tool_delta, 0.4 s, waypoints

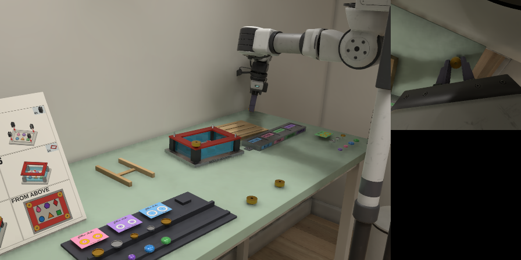R 248 471 1723, -12 99 3, 13 -1 99, 24. Base. Camera 499, 1 32 95, 100 -3 0

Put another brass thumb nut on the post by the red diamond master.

R526439456502498464491 B500500500
